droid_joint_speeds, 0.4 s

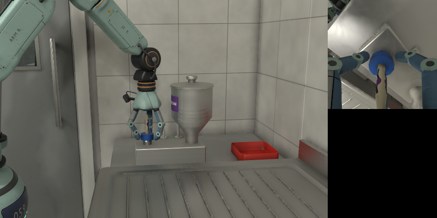R joints -32 25 104 -6 44 12, 399 260 93, 0 0 -100, 91 41 0, 51, tips 0 -34 146, 29 17 146, -29 17 146. Torso joints 278. Base. Camera 459 -824 412, 0 98 -21, 100 0 -1

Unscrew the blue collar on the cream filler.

[-0.01, 0.00, -0.01, -0.02, 0.01, 2.10, 0.65, 0.000, 0.005, 0.000, -0.004, -0.004, 0.000, 0.006, -0.004, 0.000, 0.000, 0.000, 0.000, 0.000]
